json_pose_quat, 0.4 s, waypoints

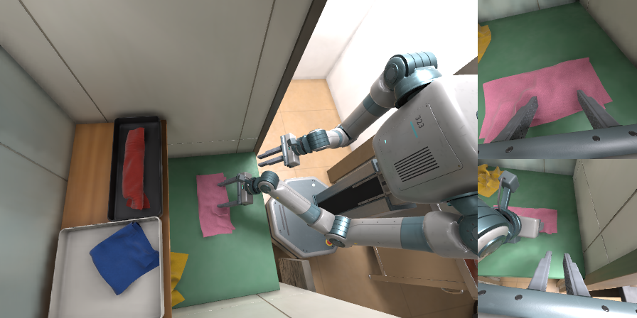R 464 -158 933, 67 -6 -74, -9 -100 0, 26. L 647 -55 818, 66 -7 -74, -11 -99 0, 86. Base. Camera 723 210 1850, -16 -38 -91, -98 14 12
{"right": {"position": [0.464, -0.158, 0.933], "rotation": [0.014, 0.933, -0.042, 0.358], "gripper": 0.026}, "left": {"position": [0.647, -0.055, 0.818], "rotation": [0.019, 0.933, -0.049, 0.357], "gripper": 0.086}, "base": [0.000, 0.000, 0.000]}

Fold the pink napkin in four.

{"left": {"position": [0.649, -0.052, 0.835], "rotation": [0.017, 0.933, -0.045, 0.357], "gripper": 0.079}}
